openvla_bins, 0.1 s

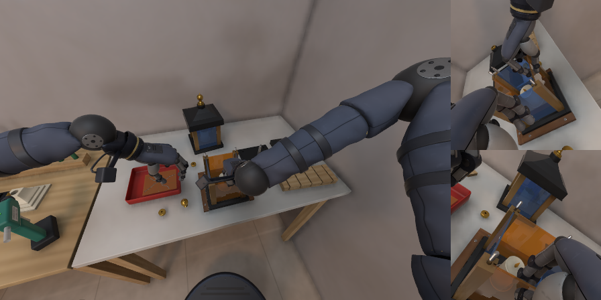R 11 110 529, -6 66 75, -17 -75 64, 0, tips 15 39 123, 24 52 125, 6 53 124, -10 43 56, -22 42 51. L -162 84 465, 0 71 71, -93 27 -27, 34, tips 15 -22 124, 24 -71 126, 6 -71 126, -10 -40 66, -21 -39 60. Base. Head 0 45. Camera 591, 0 -71 -70

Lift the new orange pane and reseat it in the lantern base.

128 128 128 128 128 128 4 128 127 128 128 129 128 128 129 128 128 128 128 128 128 128 128 128 128 128 128 128 90 128 128 128 128 128 128 128 128 128 128 128 128 128 128 128 128 128 128 128 128
